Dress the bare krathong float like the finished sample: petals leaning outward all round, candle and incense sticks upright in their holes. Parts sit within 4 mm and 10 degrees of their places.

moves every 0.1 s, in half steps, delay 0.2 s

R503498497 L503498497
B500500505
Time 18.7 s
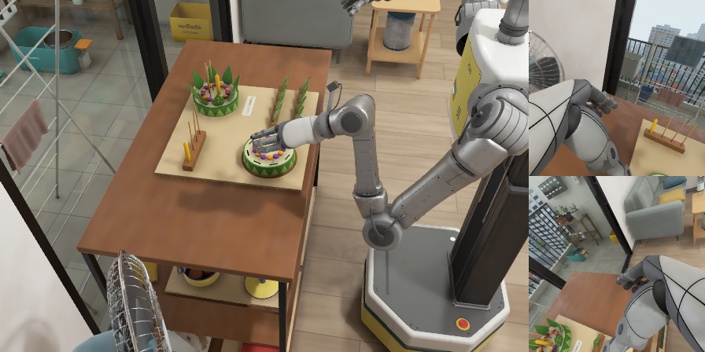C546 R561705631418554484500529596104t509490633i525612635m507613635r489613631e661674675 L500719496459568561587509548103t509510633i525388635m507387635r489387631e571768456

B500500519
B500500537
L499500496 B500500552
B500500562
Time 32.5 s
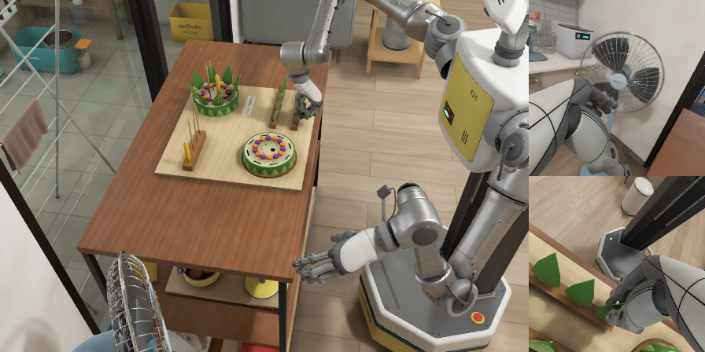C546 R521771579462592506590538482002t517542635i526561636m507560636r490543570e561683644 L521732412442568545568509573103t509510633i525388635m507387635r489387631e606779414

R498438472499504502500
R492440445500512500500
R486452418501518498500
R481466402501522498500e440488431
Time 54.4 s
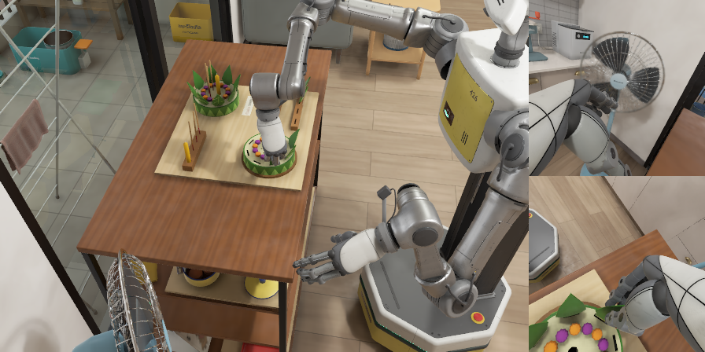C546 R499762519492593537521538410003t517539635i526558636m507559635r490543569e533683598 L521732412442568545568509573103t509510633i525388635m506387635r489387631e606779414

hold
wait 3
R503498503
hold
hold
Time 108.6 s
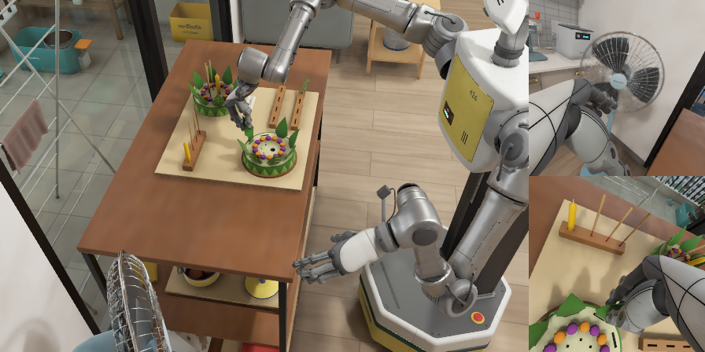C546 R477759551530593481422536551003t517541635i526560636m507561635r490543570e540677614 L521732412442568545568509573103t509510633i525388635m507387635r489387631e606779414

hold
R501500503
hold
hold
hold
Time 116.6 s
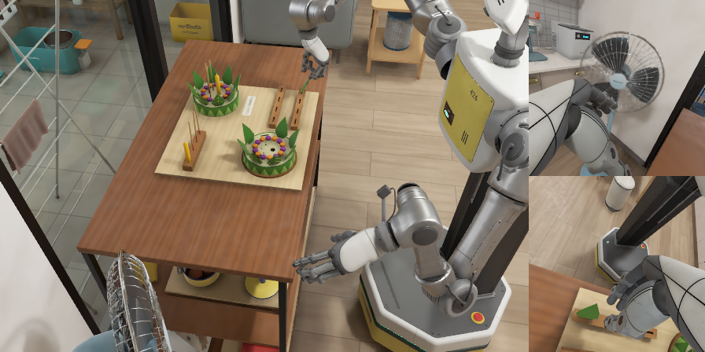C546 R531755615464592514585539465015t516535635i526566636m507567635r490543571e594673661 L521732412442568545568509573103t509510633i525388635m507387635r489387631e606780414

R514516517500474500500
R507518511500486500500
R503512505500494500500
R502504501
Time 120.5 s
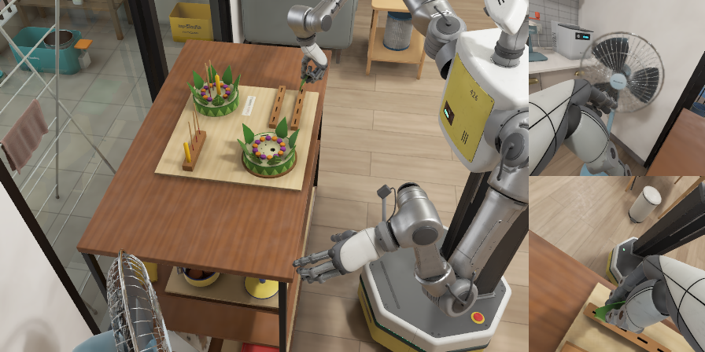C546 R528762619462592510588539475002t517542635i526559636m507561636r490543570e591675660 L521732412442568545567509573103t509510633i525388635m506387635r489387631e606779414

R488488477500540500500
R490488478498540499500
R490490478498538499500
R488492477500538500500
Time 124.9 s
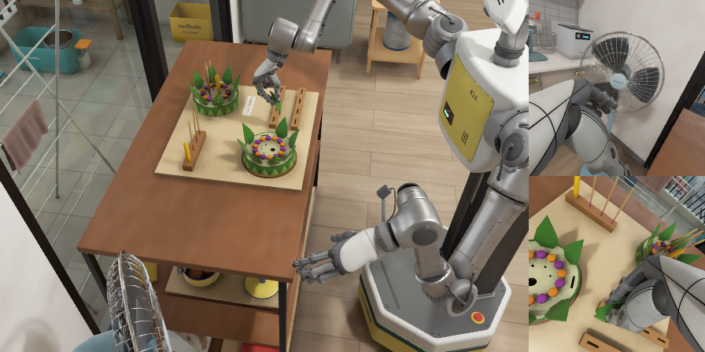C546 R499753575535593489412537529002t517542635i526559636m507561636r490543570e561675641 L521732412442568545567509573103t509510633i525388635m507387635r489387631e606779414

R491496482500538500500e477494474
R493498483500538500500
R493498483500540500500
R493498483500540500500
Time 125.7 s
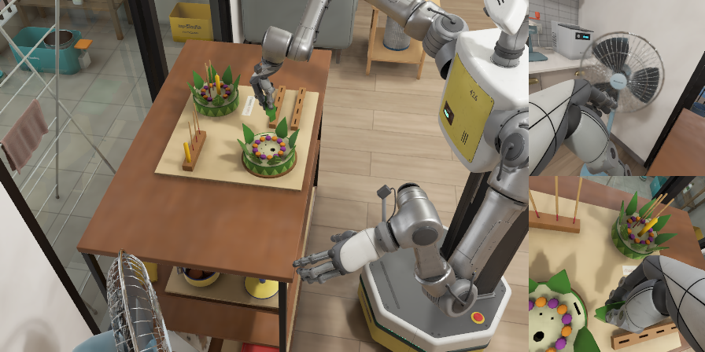C546 R494753567524593472442537572002t517542635i526559636m507561636r490543570e552674631 L521732412442568545567509573103t509510633i525388635m507387635r489387631e606779414

R493502483500540500500
R493504483502538501500e477496466
R493510483502536501500
R495514484500534500500
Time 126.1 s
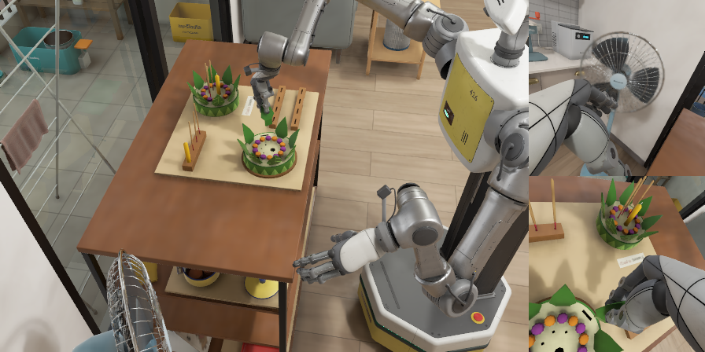C546 R492754563514593466464537586002t517542635i526559636m507561636r490543570e548674626 L521732412442568545567509573103t509510633i525388635m507387635r489387631e606779414

R497522489500524500500
R499526496500512500500
R502520501
hold
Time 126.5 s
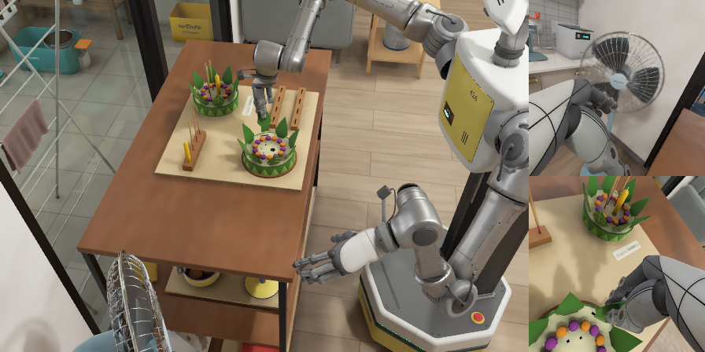C546 R490758560508593465480536591002t517542635i526559636m507561636r490543570e545676622 L521732412442568545567509573103t509510633i525388635m506387635r489387631e606779414

R502498501
hold
R503498499502502501500
R503498499510506503500
R501498496518510504500
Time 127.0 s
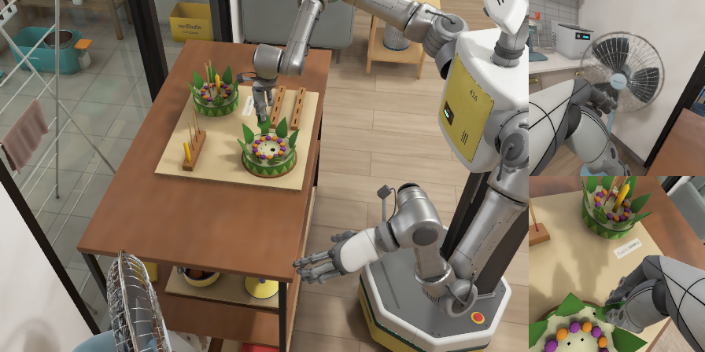C546 R490759560508593465481536591002t517542635i526559636m507561636r490543570e544677622 L521732412442568545567509573103t509510633i525388635m507387635r489387631e606779414

R502502494514508502500
R503508497
R504514501
R504516501
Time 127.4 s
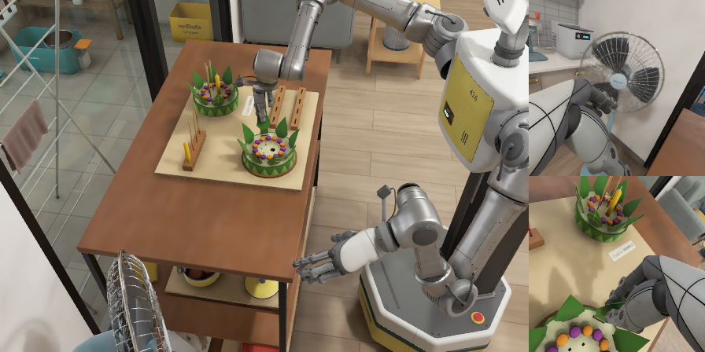C546 R490760560505596473485528595002t517542635i526559636m507561636r490543570e542677617 L521732412442568545567509573103t509510633i525388635m506387635r489387631e606779414

R502510501
hold
hold
hold
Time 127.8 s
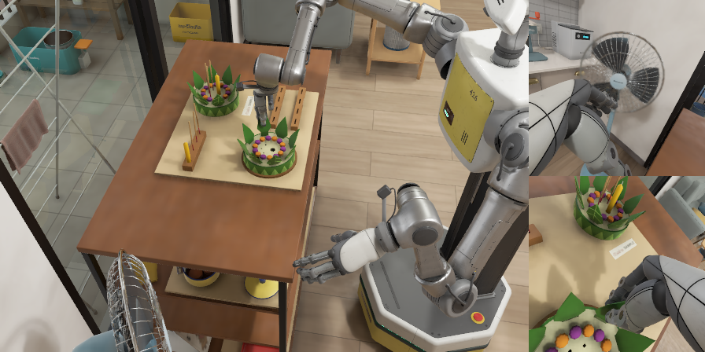C546 R490763560505596473485528595002t517542635i526559636m507561636r490543570e542678617 L521732412442568545567509573103t509510633i525388635m507387635r489387631e606779414

hold
hold
hold
R501498503
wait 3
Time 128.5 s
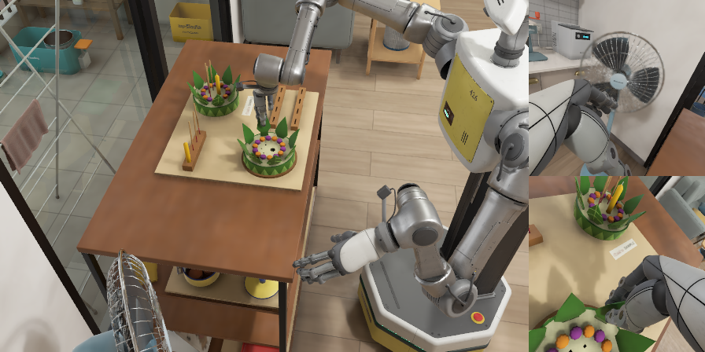C546 R490762560505596473485528595002t517542635i526559636m507561636r490543570e542678617 L521732412442568545568509573103t509510633i525388635m507387635r489387631e606779414

R502506501
R502516501
R502518501
R502514501t500503499i500498499
R504508501t500501500i500499500
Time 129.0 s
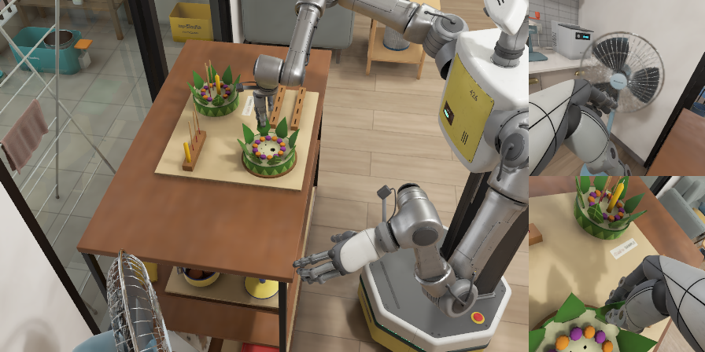C546 R490765560505596473485528595002t517542635i526559636m507561636r490543570e541680617 L521732412442568545567509573103t509510633i525388635m507387635r489387631e606779414

Rt500499500i500501500m500501500
R502498501
Rt500499500i500501500m500502500
Rt500499500i500501500
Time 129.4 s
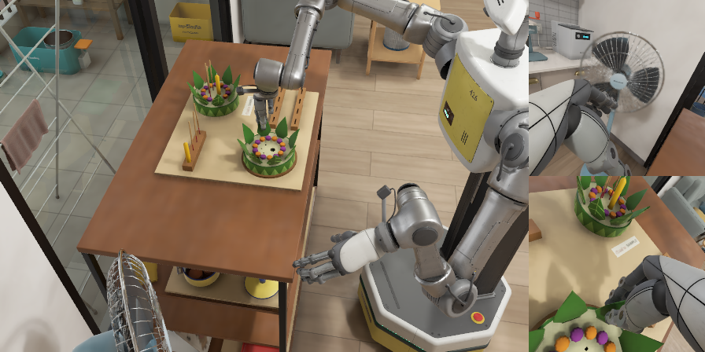C546 R490766560505596473485528595004t517541635i526560636m507562636r490543570e541680617 L521732412442568545568509573103t509510633i525388635m507387635r489387631e606779414

Rt500497500i500503500m500503500
Rt499494500i499508500m500506500
Ri499506500m500504500r500500501
Rt500497499i500503499
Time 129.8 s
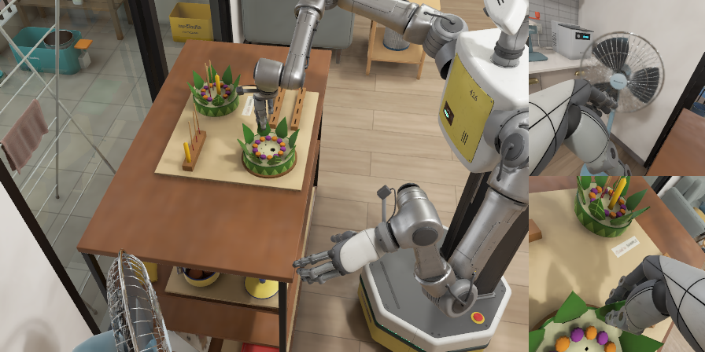C546 R490766560505596473485528595008t517539635i526562636m507564636r490543570e541680617 L521732412442568545568509573103t509510633i525388635m507387635r489387631e606779414

Ri500500499m500499500
hold
R502494501
R502476507
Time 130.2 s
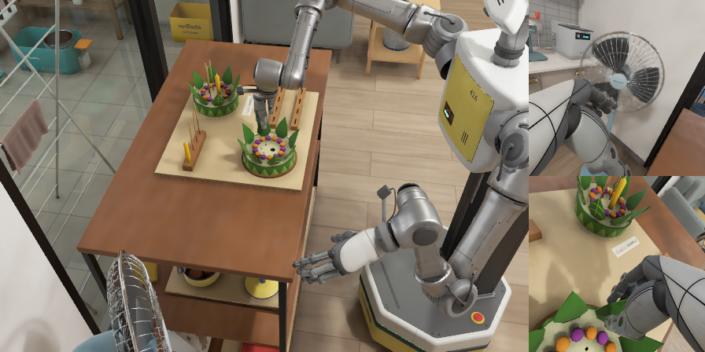C546 R490766560505596473485528595016t516535634i526567635m507567636r490543571e541680617 L521732412442568545568509573103t509510633i525388635m507387635r489387631e606779414

R498454512
R491432514502494501500
R483424507506488502500e507460492
R469438492510478503500
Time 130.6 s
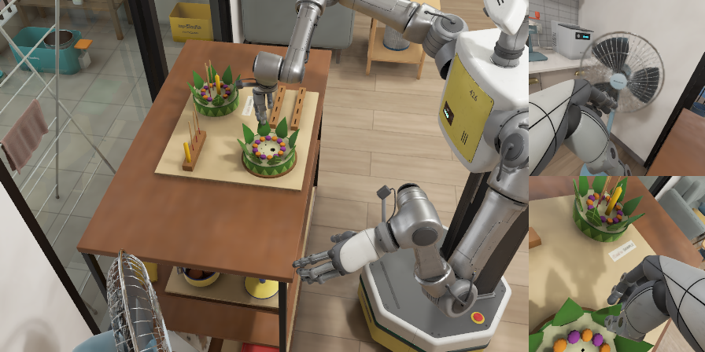C546 R489758562505596473484527595016t516535634i525567635m507567636r490543571e543676619 L521732412442568545568509573103t509510633i525388635m507387635r489387631e606779414

R459462478511468504500t500498500i500502500m500502500
R454478473511464504500t499495500i500505500m500505500
R454480473513464506500
R454482473512464508500
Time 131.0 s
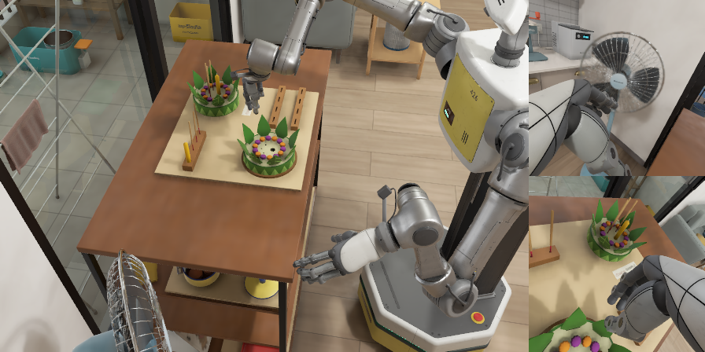C546 R481749559508598481464520591020t516533634i525569635m507569635r490543571e541672613 L521732412442568545567509573103t509510633i525388635m507387635r489387631e606779414

R456484473512464508500
R456484473512464510500
R455486471509464511500
R455486471509464511500e490500472
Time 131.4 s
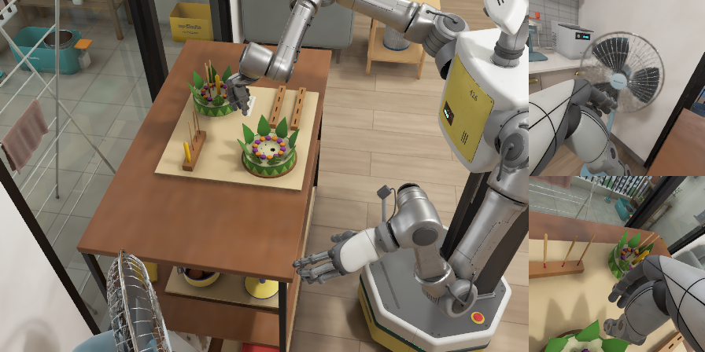C546 R471745554507599493441510580025t515530634i526572635m507572636r490543571e538672606 L521732412442568545567509573103t509510633i525388635m507387635r489387631e606779414

R457488472509464511500
R458488472508464513500
R458490474507464513500
R457492476507464513500
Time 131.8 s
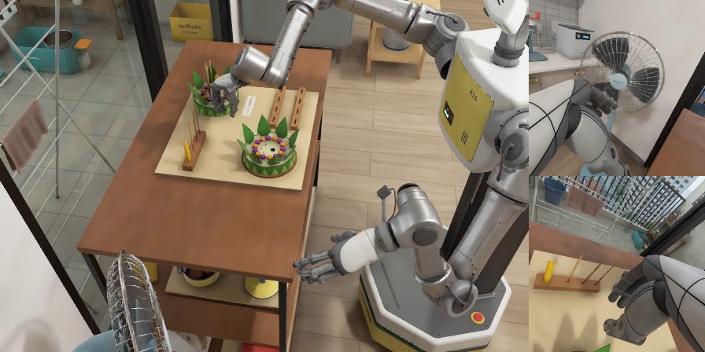C546 R461743549501600501422500562025t515530634i526572635m507572636r490543571e536672601 L521732412442568545567509573103t509510633i525388635m506387635r489387631e606779414

R457494476504464514500
R458496474504464514500
R458496474504464514500
R458498474503462516500e494516494
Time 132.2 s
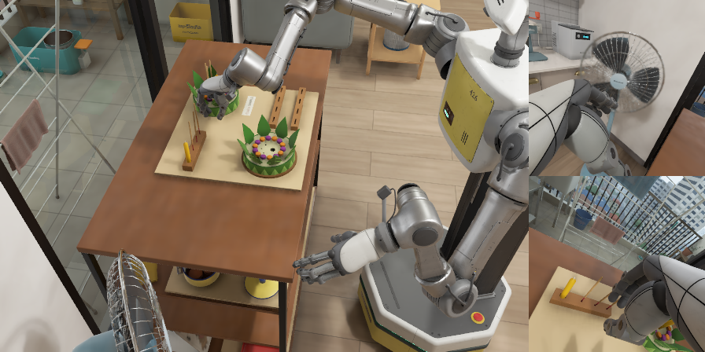C546 R451741543492600504409491540025t515530634i526572635m507572636r490543571e535675600 L521732412442568545567509573103t509510633i525388635m506387635r489387631e606779414

R457502476501462515500e495518496
R457508476500464515500
R459516477500464515500
R459530477498464514500
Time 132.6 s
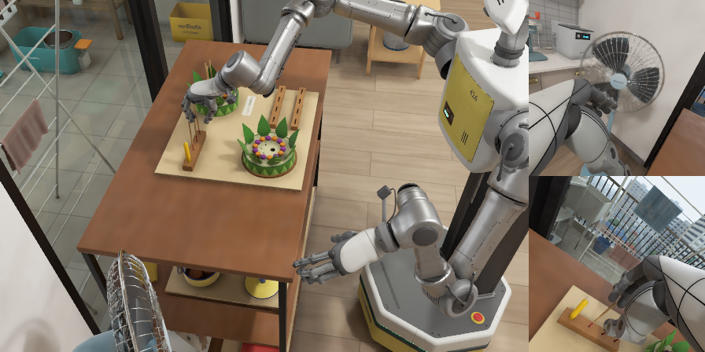C546 R441742538482598504403481515025t515530634i526572635m507572636r490543571e534678599 L521732412442568545567509573103t509510633i525388635m507387635r489387631e606780414

R464544480498468514500
R476546488497480510500
R491540495496490505500
R501524498
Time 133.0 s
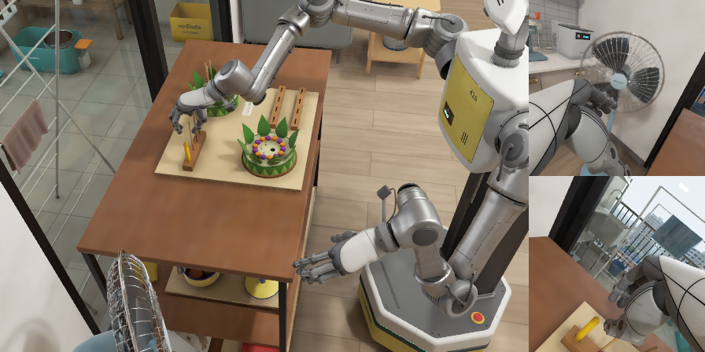C546 R433749534474596499404474494025t515530634i526572635m507572636r490543571e533687599 L521732412442568545567509573103t509510633i525388635m507387635r489387631e606779414

R504510501
hold
hold
R500512500e495510488
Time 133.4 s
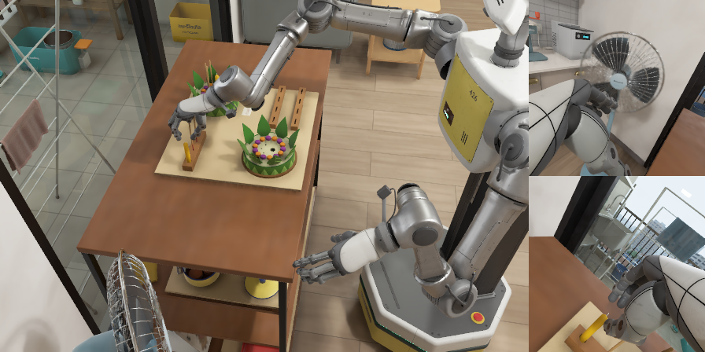C546 R433753533473596498404473493025t515530634i526572635m507572636r490543571e532690599 L521732412442568545567509573103t509510633i525388635m507387635r489387631e606779414

R499528502e494516486
R498542499
R497546501501500503500
R497538501
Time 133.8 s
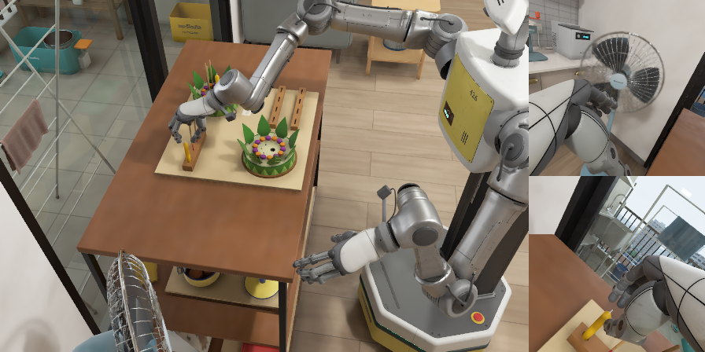C546 R432758533473596497404473493025t515530634i526572635m507572636r490543571e532692598 L521732412442568545567509573103t509510633i525388635m506387635r489387631e606779414

R500526500
R502512501
hold
hold
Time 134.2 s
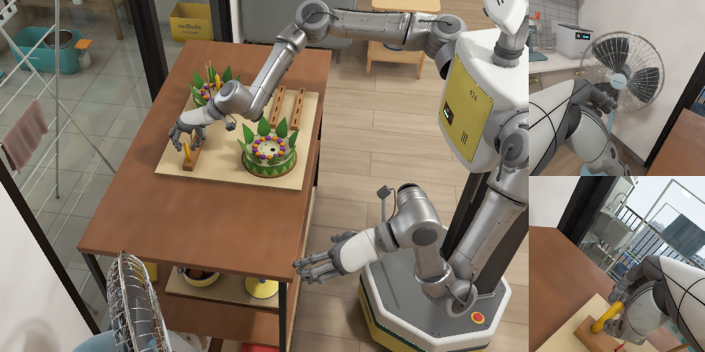C546 R431764533472596498404472493025t515530634i526572635m507572636r490543571e531697597 L521732412442568545568509573103t509510633i525388635m506387635r489387631e606779414

Rt500502500i500498500m500498500
Rt501505500i500495500m500494500
Ri500495500
Ri500495500m500494500
Rt500503501i500495500m500494500
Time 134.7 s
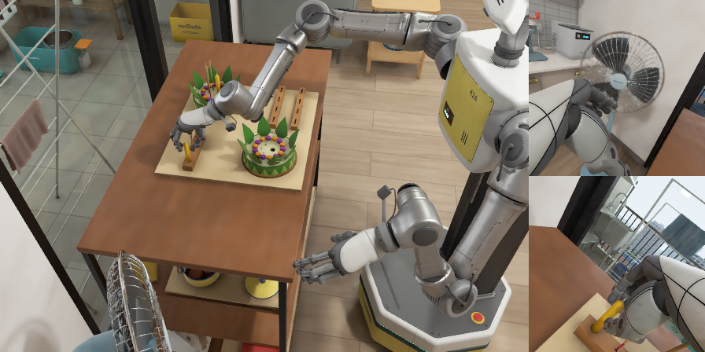C546 R431764533472596498404472493017t516534634i526567635m507567636r490543571e531697597 L521732412442568545567509573103t509510633i525388635m506387635r489387631e606779414

Ri500495500m500494500
Rt501504500i500495500m500494500
Rt500502500i500494500m500494500
Rt500503499i500499499m500499499
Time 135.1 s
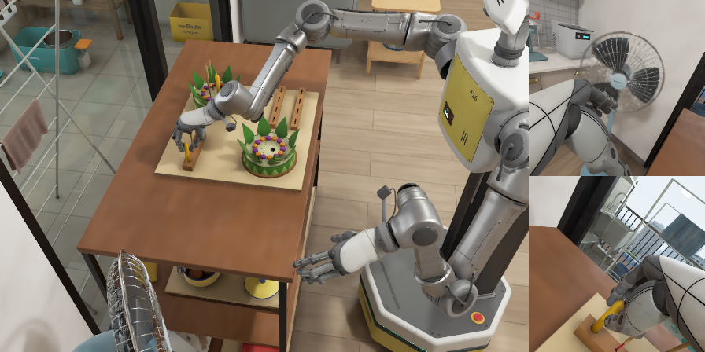C546 R431764533472596498404472493009t516536635i526562636m507560636r490543571e531697597 L521732412442568545567509573103t509510633i525388635m506387635r489387631e606779414

Rr500500499
hold
hold
hold
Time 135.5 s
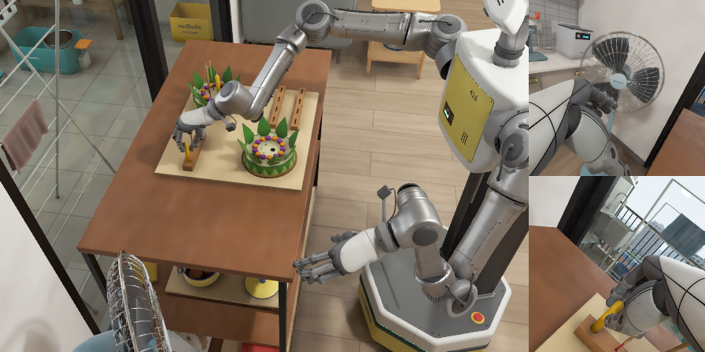C546 R431764533472596498404472493008t516537635i526562635m507560636r490543570e531697597 L521732412442568545568509573103t509510633i525388635m507387635r489387631e606779414

R502476501
R504452501
R510428501501498498500e505448504
R520418502501496498500e509438511
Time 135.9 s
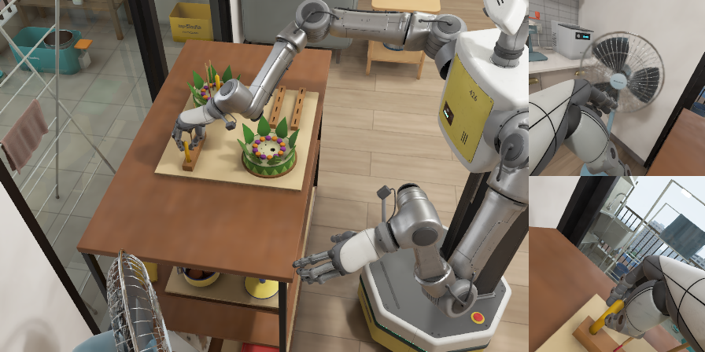C546 R431760533472596498404472493008t516537635i526562635m507560636r490543570e532695598 L521732412442568545568509573103t509510633i525388635m507387635r489387631e606779414

R544416506501490498500
R568426509499484497500
R588438513499480497500
R598452514501478498500e538454566
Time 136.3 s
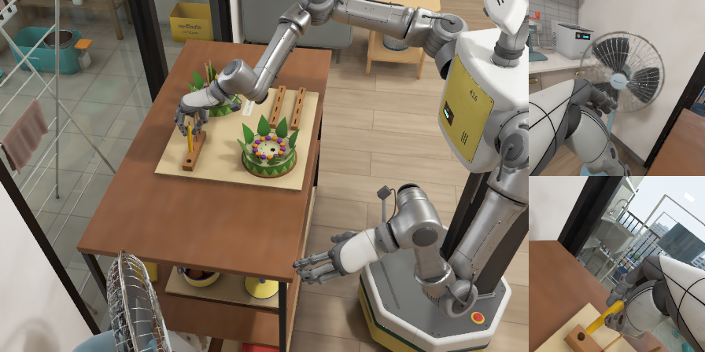C546 R440744534473596496405473486008t516537635i526562635m507560635r490543570e536682606 L521732411442568545568509573103t509510633i525388635m506387635r489387631e606779414

R603462514501476496500
R605472512501476496500
R607478513501476496500
R609484514501476496500e545476556
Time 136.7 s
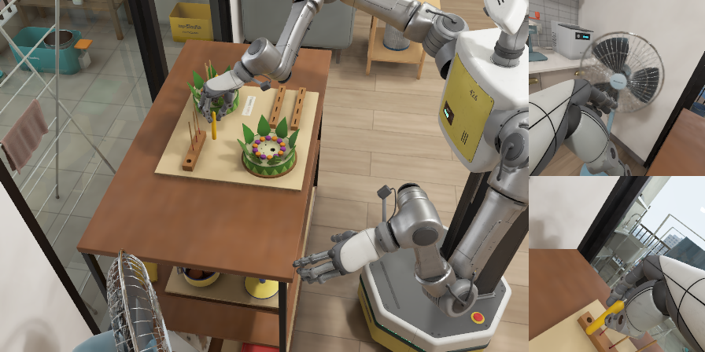C546 R460736536475596493408474471008t516537635i526562635m507560635r490543570e545674621 L521732412442568545568509573103t509510633i525388635m507387635r489387631e606779414

R609492514500474494500
R608504511500474494500
R601524511501476496500
R593546511501478496500
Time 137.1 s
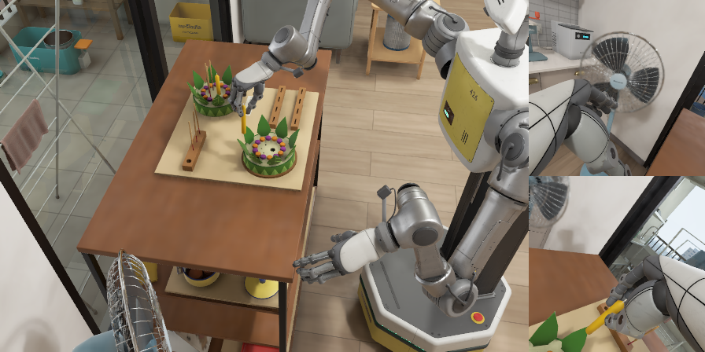C546 R482734539478597489414476455008t516537635i526562635m507560635r490543570e555671634 L521732412442568545568509573103t509510633i525388635m506387635r489387631e606779414

R569566507501484496500e511534524
R542576505501490496500e496542511
R521566500e489540503
R508546501e490532499
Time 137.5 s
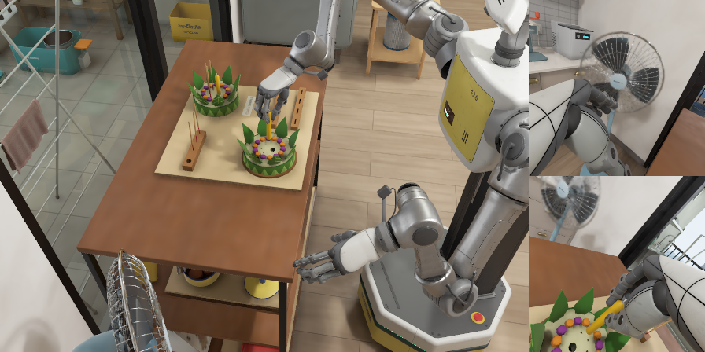C546 R497746540481597488419477445008t516537635i526562635m507560635r490543570e559677640 L521732412442568545568509573103t509510633i525388635m507387635r489387631e606779414

R504524501e493516496
hold
hold
hold
